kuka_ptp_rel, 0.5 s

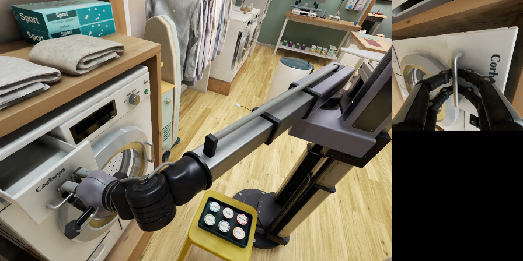R joints -65 206 212 -59 -68 78, 641 818 1103, 88 0 -47, 47 0 88, 0, tips 18 -10 146, 18 2 144, -18 3 144, -18 -8 146. Torso joints 890. Camera 318 961 1529, 23 -73 -65, -92 -39 11

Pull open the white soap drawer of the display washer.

PTP_REL {A1 -4.98, A2 -15.1, A3 -15.3, A4 -0.79, A5 -4.32, A6 2.62}
SET_thumb({thumb_x 0.0, thumb_y 10.4, thumb_z -8.8})
SET_index({index_x 0.0, index_y -12.4, index_z -12.7})
SET_middle({middle_x 0.0, middle_y -13.0, middle_z -12.8})
SET_ring({ring_x 0.0, ring_y 12.8, ring_z -13.1})
